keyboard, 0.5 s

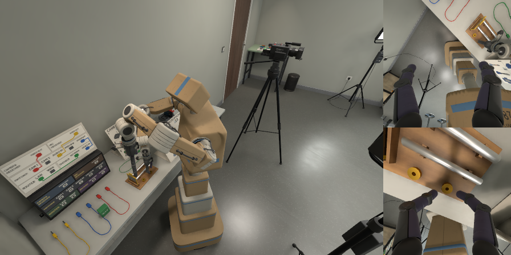R -325 1130 883, 0 100 0, 9 0 100, 38, tips 0 -28 146, 0 27 147. L -288 721 606, 0 100 0, -22 0 98, 126, tips 0 75 146, 0 -74 147. Base. Camera 2033, 0 63 78, 100 0 0

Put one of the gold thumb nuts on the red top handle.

R> f24
